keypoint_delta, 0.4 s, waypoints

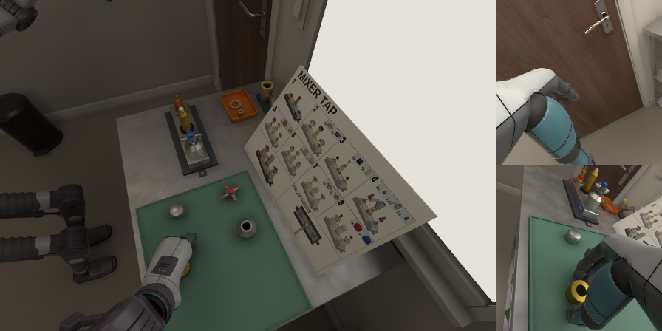R -144 588 78, 1 100 0, 19 0 98, 50, tips 21 23 153, 34 93 155, 9 93 155. L -435 413 995, 0 100 0, -91 0 -41, 119, tips 22 14 152, 30 -130 154, 6 -130 154. Base. Camera 618, 2 85 52, 100 -2 0

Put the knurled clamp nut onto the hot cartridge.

R500500500505500523496500478t500512500i500488500m500489500 L500500500 B500500500
